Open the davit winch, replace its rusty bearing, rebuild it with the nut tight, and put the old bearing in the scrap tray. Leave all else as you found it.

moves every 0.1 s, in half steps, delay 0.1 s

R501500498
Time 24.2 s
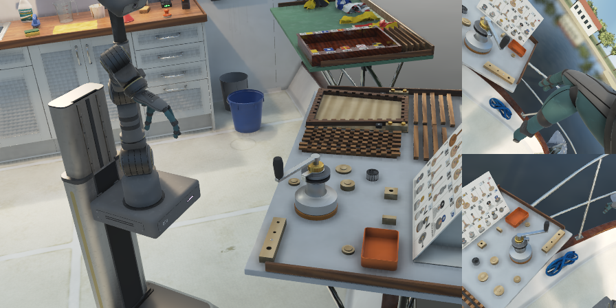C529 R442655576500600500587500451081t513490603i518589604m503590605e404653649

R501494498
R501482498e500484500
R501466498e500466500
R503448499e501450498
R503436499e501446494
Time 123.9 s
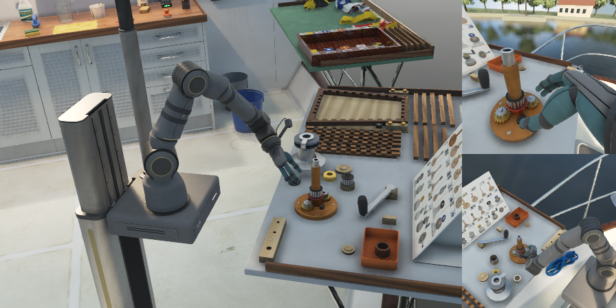C529 R534723621566574486480500402055t512506605i518573605m503573605e460638619

R456534607500478500500
R461544605500474500500
R467544597500474500500
R473540582500478500500
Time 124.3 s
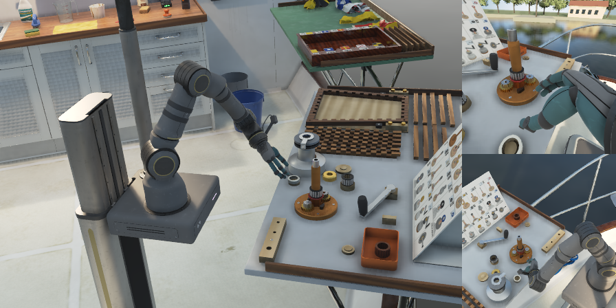C529 R526729639567574494491500400055t512506605i518573605m503573605e461639625

R481528559500484500500
R490516533502490501500
hold
hold
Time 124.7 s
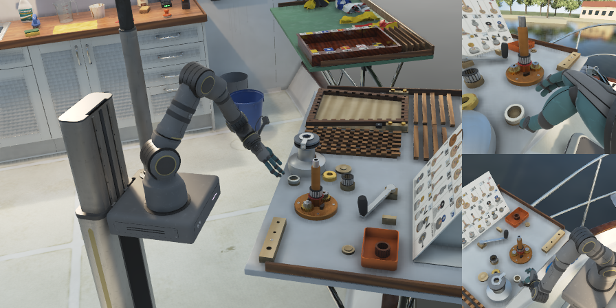C529 R523733649567574499499500400055t512506605i518573605m503573605e464642630

hold
R517518496
R532536496t500501500i500499500m500499500
R547552496t500503500i500497500
R549554497t500501500i500498500m500498500
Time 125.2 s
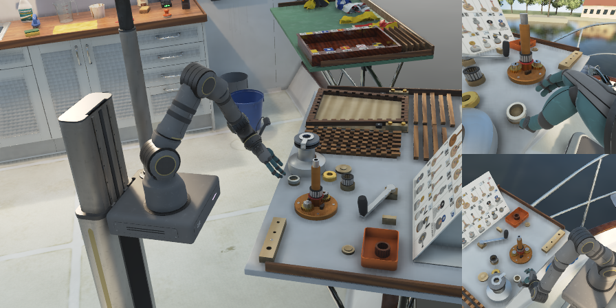C529 R525735649567574500500500400055t512506605i518573605m503573605e466644631

R545548497t500501500
R537540496t501505500i500497500m500497500
R523524497t500499500i500499500m501500500
Rt500504500i500497500m500498500
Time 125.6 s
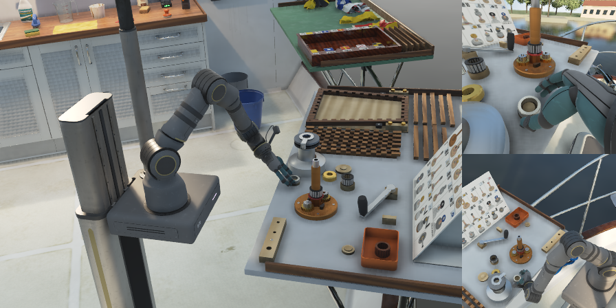C529 R533744649567574500500500400051t513508605i518571605m503571605e473650633

Rt500499500i499500500m500499500
R501500498t500502500i500498500m500497500
Rt500504500i500495500m500495500
Rm500495500
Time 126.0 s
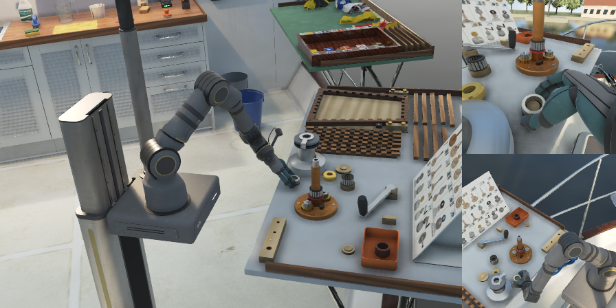C529 R534745649567574500500500400046t513510605i518568605m503569605e474652634

Rt500504500i500495500m500495500
Rt500504500i500495500m500495500
Rt500504500i500495500m500495500
Rt500499500i500499500m500495500
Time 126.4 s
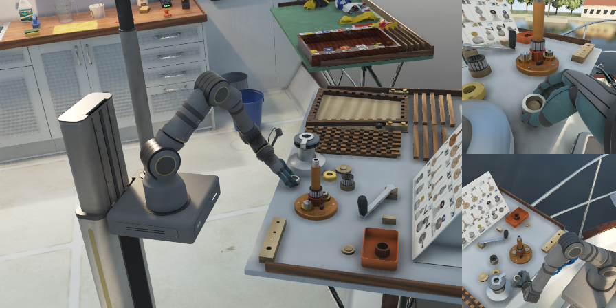C529 R534745649567574500500500400037t513514605i518562606m504563605e474652634

Rt500503499i500498499m500499499
Rt500508498i500496499m500499499
Rt501513498i500493499m500498499
Rt501509499i500495500m500498500
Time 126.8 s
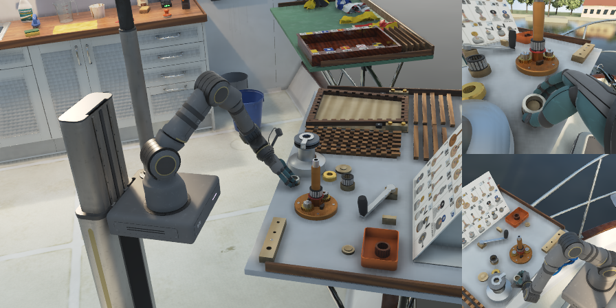C529 R534745649567574500500500400035t513514604i518562605m504563605e474652634

Rt501507499
Ri499495499
hold
hold
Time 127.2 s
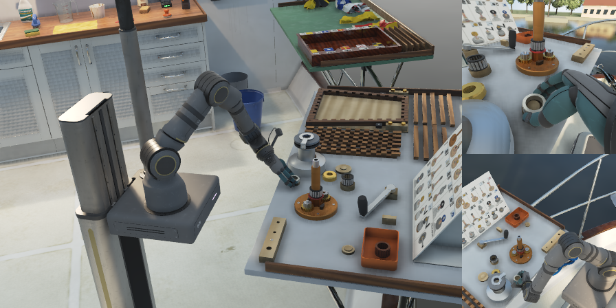C529 R534745649567574500500500400035t513515604i518562606m503563605e474652634

R500474496
R501448494
R503420488500504500500
R505404483500508500500
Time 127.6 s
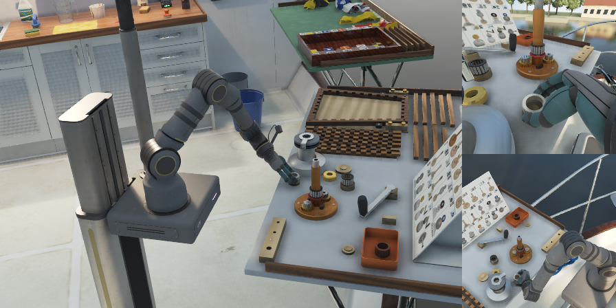C529 R534741648567574500500500400035t513514604i517562605m503563605e473650633

R510392476499514502500
R510382472500516500500
R512376466500518500500
R512374462500518500500
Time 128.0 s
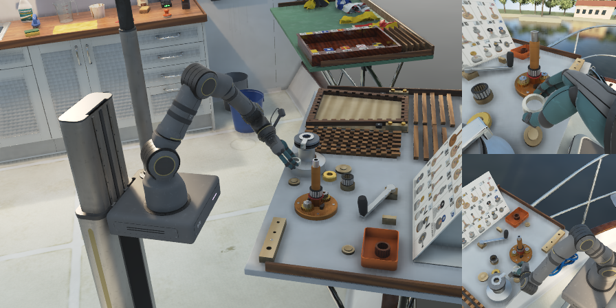C529 R535723645567574495493500400035t513514604i517562605m503563605e466642627

R517380451500520500500
R522390438500520500500
R530412415500516500500
R535438398
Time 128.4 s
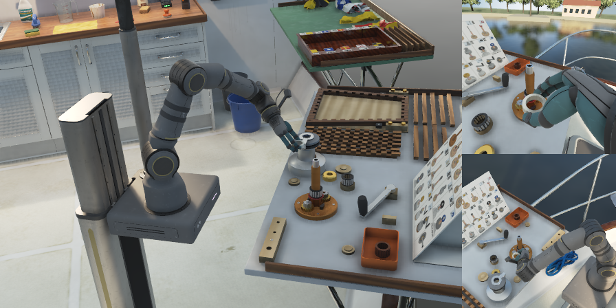C529 R538704637566575488482500402035t513514604i517562605m503563605e458637622

R539468384
R538492381
R535506393
R529508412
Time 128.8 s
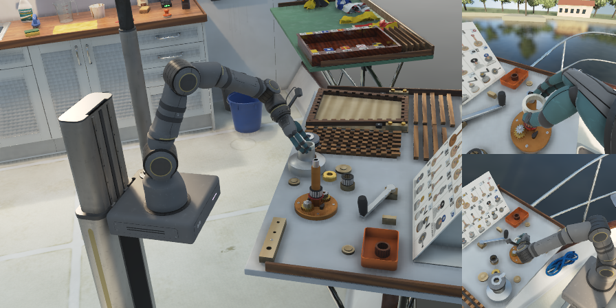C529 R544699619565575487479500402035t513514604i517562605m503563605e454635617

R518506442
hold
hold
hold
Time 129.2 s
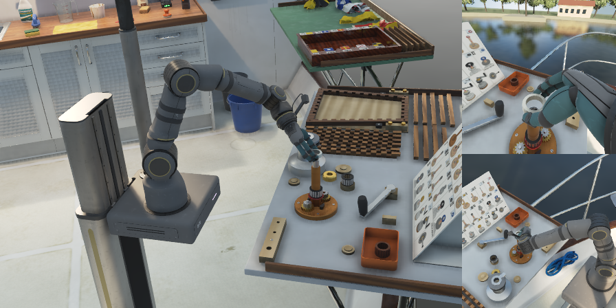C529 R547700610565575486480500402035t513514604i517562605m503563605e454634615

hold
R502518501
R502534501500502500500
R502548501t499507499i500495499m500497499
R502552501
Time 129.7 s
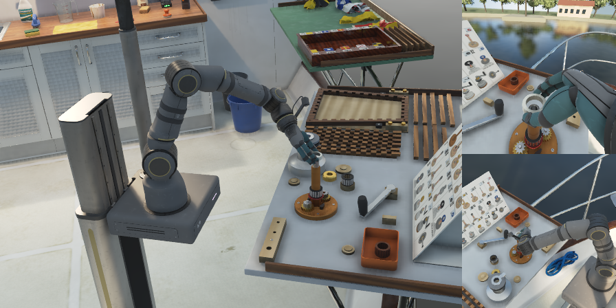C529 R548703610565574486479500402035t513514604i517562605m503563605e455635615

R500552500
R500554500
R501560498
R501568498
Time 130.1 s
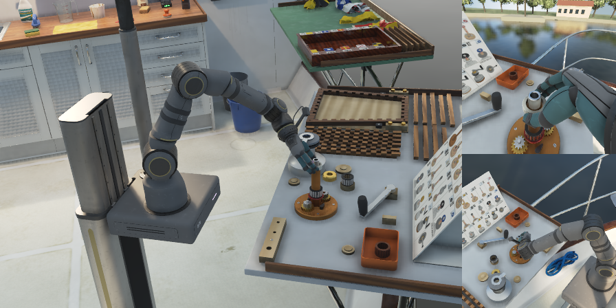C529 R548712610565574486479500402035t512514604i518561605m503562605e460637616

R499574497
R499572497t501507499
R499564497
R501550498
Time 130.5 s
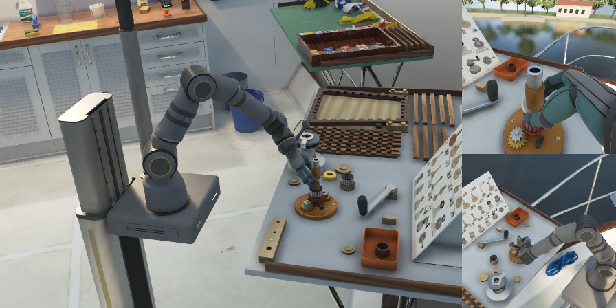C529 R548723610565574486479500402035t512514604i518561605m503562605e466640617

R500532500
hold
hold
hold
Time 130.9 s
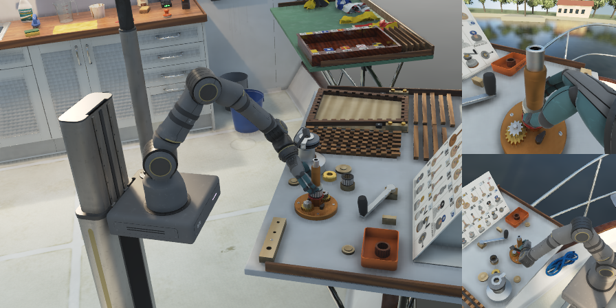C529 R548729610565574486479500402035t512514604i518561605m503562605e469643617

Rt501506499i500496499m500498499
Rt500502500i500499500m500499500
R501500498t500499500i500501500m500501500
Rt500498500i500501500m500501500
Rt500498500i500502500m500502500
Rt500497500i500502500m500503500
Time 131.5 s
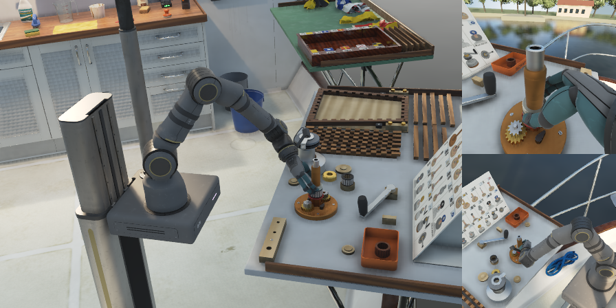C529 R548729610565575486479500402038t512513604i518563605m503564605e469643617

Rt500496500i500504500m500504500
Rt500497500i500505500m500504500
hold
hold
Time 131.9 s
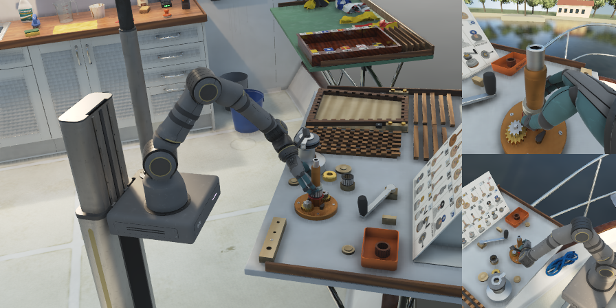C529 R548729610565575486479500402046t512510604i518567605m503568605e469643617

R496496498t500499500i500502500m500502500
R479476504t500497500i500504500m500503500
R461456516t500498500i500502500m500502500
R452442547t500496500i500504500m500504500
R458444578500498500500
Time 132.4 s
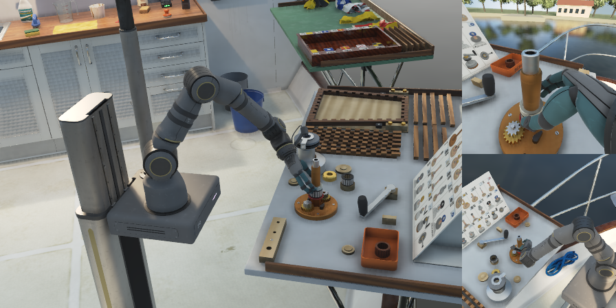C529 R545726611565574486479500402051t512508604i518571605m503571605e466641617

R487464597498496499500
R517486597500490500500
R543506573500476500500
R559518545500464500500
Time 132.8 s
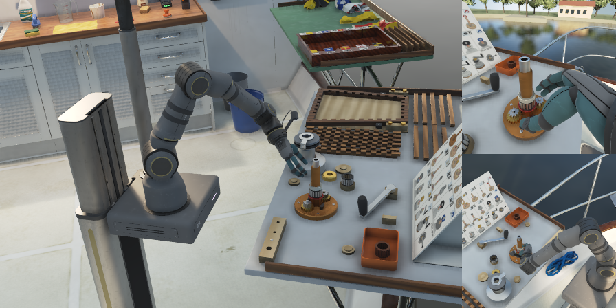C529 R541719624566574487481500402056t512505604i518574605m503574605e463639620

R567524520500454500500
R577530507500450500500
R582532501500450500500
R584534497500450500500
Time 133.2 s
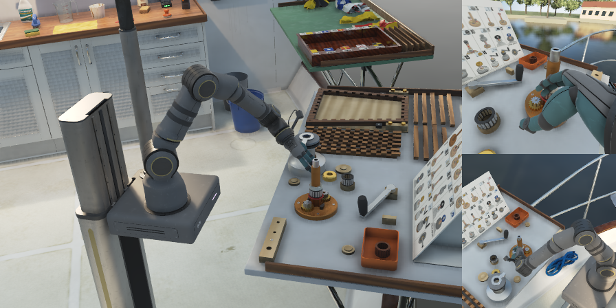C529 R552722631567574501503500400056t512505604i518574605m503574605e467642621

R577530498500454500500
R564526497502460501500
R543518497
R521508496501486498500
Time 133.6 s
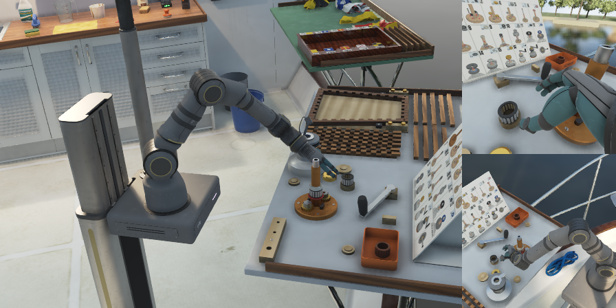C529 R564728632564575518528499404056t512505604i518574605m503574605e472645619

hold
hold
hold
hold
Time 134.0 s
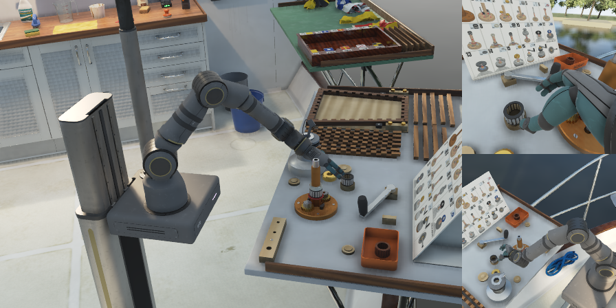C529 R567729632563574522534499406056t512505604i518574605m503574605e473646618

R516518503502500501500
R533534510t501502500i500498500m500498500
R546550515t501506500i500497500
R548554516t500504500i500498500
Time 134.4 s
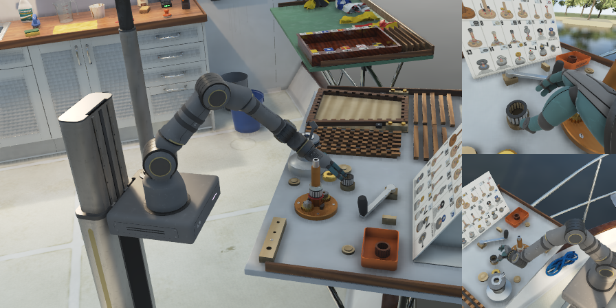C529 R570732633563574523534500406055t512506604i518573605m503573605e475648618

R540548513t500503500i500498500
R533540510t500507500i500495500m500497500
R521524507t500500501i500498500m500498500
Rt500499500
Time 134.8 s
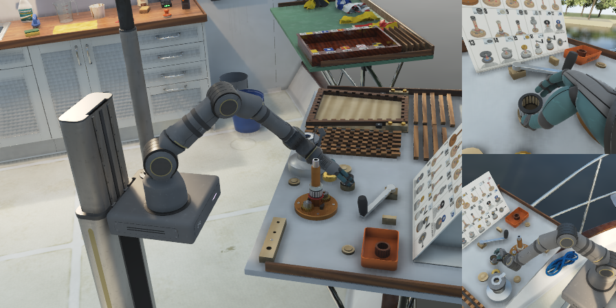C529 R577740636563574523534500406046t513512604i518569605m503571605e482656621

Rt500497500
R499500497t500502500i500497500m500497500
Rt500505500i500495500m500495500
Ri500495500m500495500
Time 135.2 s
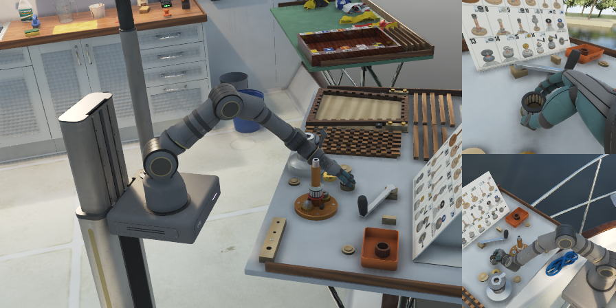C529 R577741636563574523534500406045t513511605i518568605m503569605e484658621

Rt500504500i500495500m500495500
Rt500504500i500495500m500495500
Rt500499500i500499500m500495500
Rt500502500i500499500m501500500
Rt500507499i500497499m500500499
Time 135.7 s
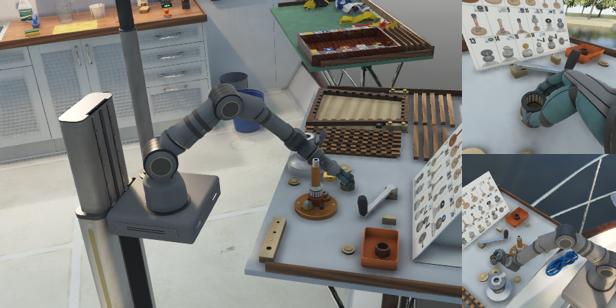C529 R577741636563574523534500406038t513513605i518563606m503563605e484658621

Rt501512498i500493499m500499499
Rt501512498m500497499
Ri499492499m500496499
Rt501511498m500495499
hold
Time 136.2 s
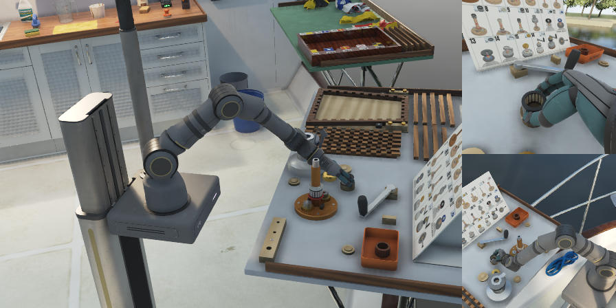C529 R577741636563574523534500406035t513515604i518563605m503564605e484658621

hold
R499474497
R498446495500502500500
R492418492500512500500
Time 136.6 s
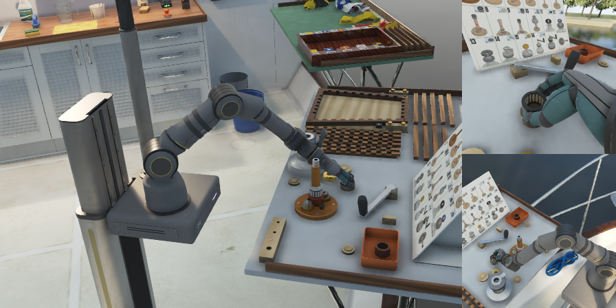C529 R577739636563574523534500406035t513515604i517562605m503563605e483658621

R485404489500524500500
R480396485502536501500
R476390481502544501500
R472390479500548500500
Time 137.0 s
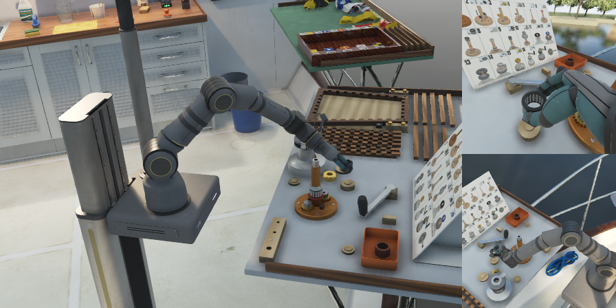C529 R575724634566574515521500402035t513515604i517562605m503563605e479652620

R471390477499550502500
R465400474499550502500
R458412467499548502500
R444426452500538500500
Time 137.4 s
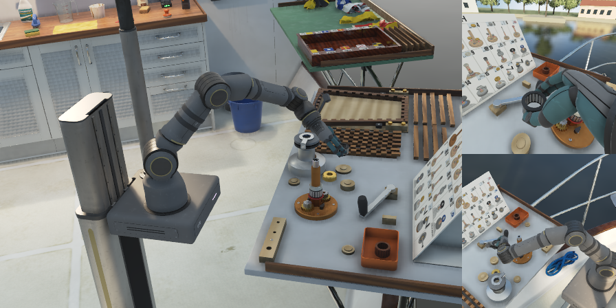C529 R570707630566575496494500400035t513515604i517562605m503563605e475648621

R429440437500526500500
R416460423
R407478417
R413494424
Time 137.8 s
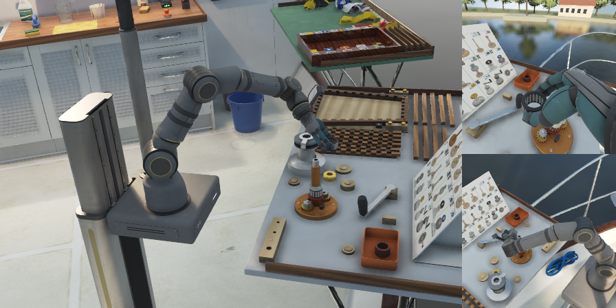C529 R559698620565575487480501402035t513515604i517562605m503563605e468642618

R427502436
R453504458
hold
R493500491
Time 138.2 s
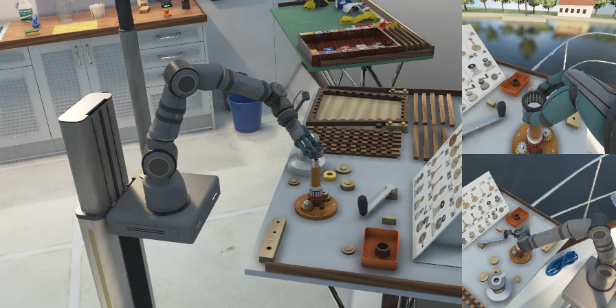C529 R548698610565574487479500402035t513515604i517562605m503563605e455635614

hold
hold
R502514501
R504530502498502499500
R504544502
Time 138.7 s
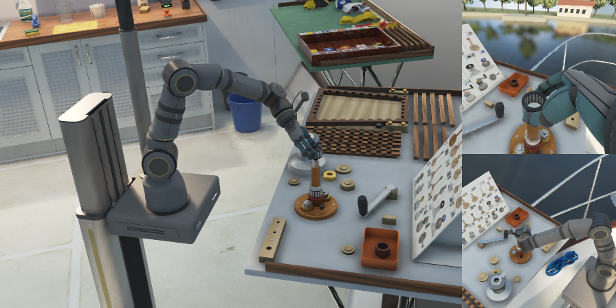C529 R547698610565575486479500402035t513515604i517562605m503563605e454634614

R502548501
R501548498
R499548497t500511498m500497499
R499552497
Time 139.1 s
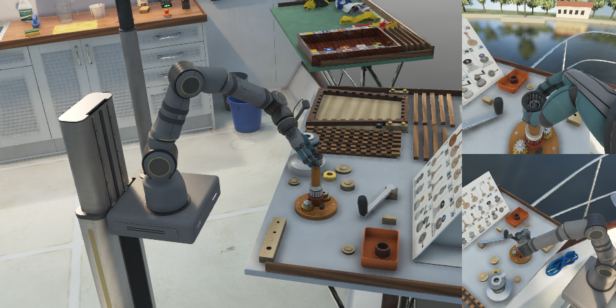C529 R548705610565574485478500402035t513515604i517562605m503563605e458636615

R498558499
R500562500
R500562500
R499556497
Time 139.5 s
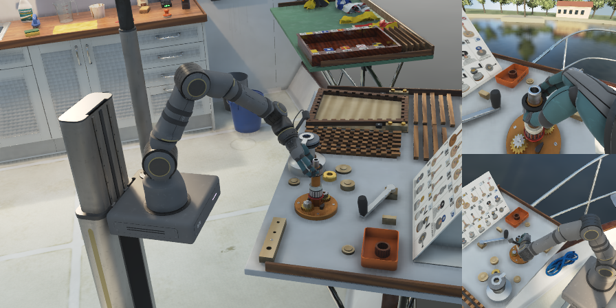C529 R548715610565574485478499402035t512515604i517562605m503563605e462638615

R499546497
R499528497
hold
hold
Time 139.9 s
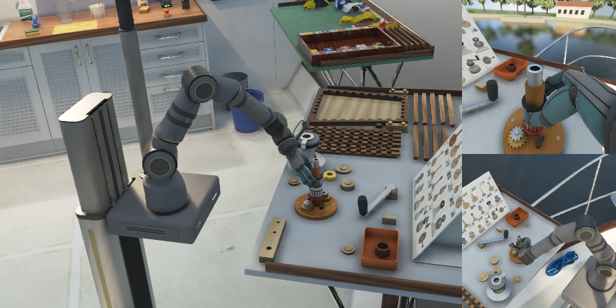C529 R548723610565574485478499402035t512515604i517562605m503563605e467641616

hold
Rt501508499i500494499m500497500
Rt500503500i500498500m500499500
Rt500499500i500501500m500501500
R501500498t500499500i500501500
Rt500498500i500502500m500502500
Rt500498500i500503500m500503500
Rt500496500i500504500m500504500
Rt500497500i500504500m500503500
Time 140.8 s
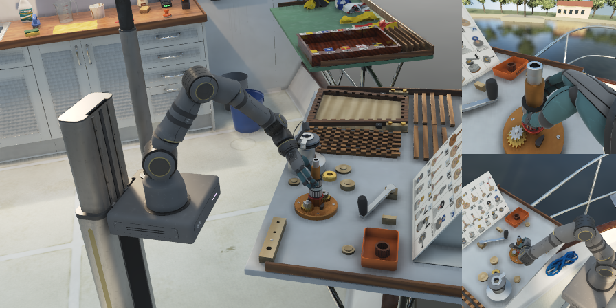C529 R548723610565574485478500402040t512513605i518565606m503566605e467641616

hold
hold
R496496498t501498500i500502500m501502500
R480476502t501497500i500503500m501504500
R459456510501498498500i500502500m500503500
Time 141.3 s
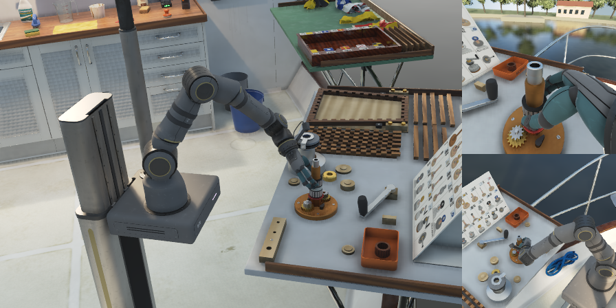C529 R548723610565574485478500402047t512510605i518569606m503569605e467641616

R444448530501494492500t500495500i500505500m500505500
R439458552502488481500t500497500i500503500m500502500
R449486574501480472500t500496500i500504500m500504500
R458510587502476464500t500497500
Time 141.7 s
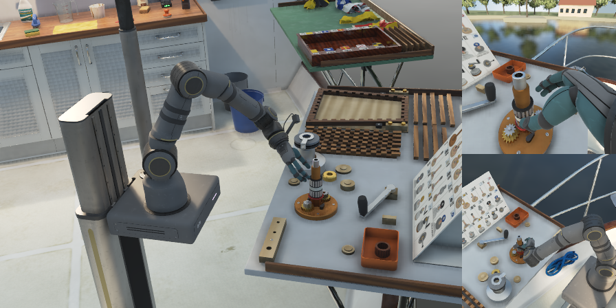C529 R540716614569572487481501402056t513505605i518574606m503573605e458636616

R468528595503472462500t500497500i500503500m500503500
R471534598504470460500t500497500i500503500m500503500
R473536599502470460500t500497500
R473536599503470458500t500497500i500503500m500503500
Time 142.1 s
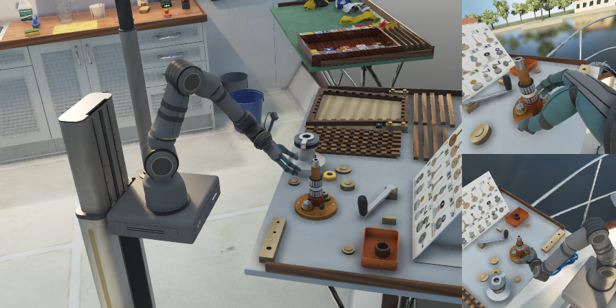C529 R534718629583556499496504400062t513502605i518577606m503577605e456636620

R475538600503470458500
R475538600503470458500t500497500i500503500m500503500
R475536600503470458500t500498500e549562580
R476536596503472458500t500498500m500502500e540570585
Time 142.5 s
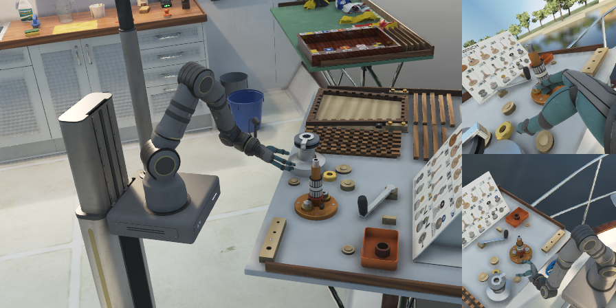C529 R530724646592535514514504401068t513499605i518580606m503580605e465642629

R476532586503474462500
R481526570502478470500
R487516545502486481500
hold
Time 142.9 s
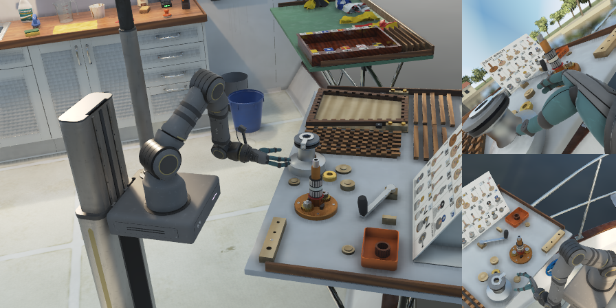C529 R526729662595514529529501404072t512497605i518581606m503581605e470653642

hold
hold
hold
R528502506
R556506516500498500500
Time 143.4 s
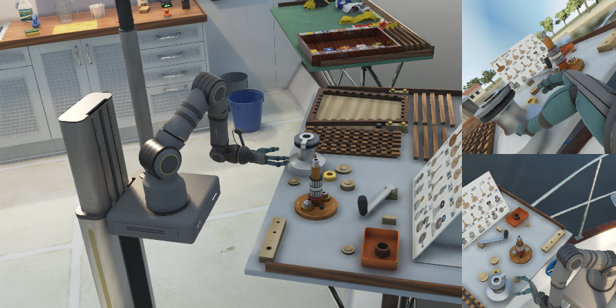C529 R526730665594510532532500405072t512497605i518581606m503581605e471656644

R577508522
R581508524t500501500i500499500m500499500
R572506520t500505501i500498500m500498500
R564504519t500502500i500499500
